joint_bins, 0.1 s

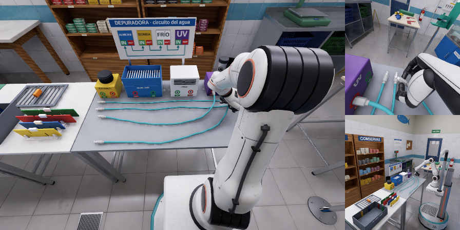R joints 9 16 118 -70 51 128, 591 -218 48, 35 -3 -94, -21 -98 -4, 4, tips 26 48 154, 26 82 156, 9 64 89, -14 60 80, -31 60 73. Torso joints 478. Base. Head -2 52. Camera 16 153 688, 62 -2 -79, -3 -100 0

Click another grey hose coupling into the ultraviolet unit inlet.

129 133 123 125 118 126 0 128 128 128 128 128 128 128 128 128 128 128 128 128 128 128 128 128 128 128 128 128
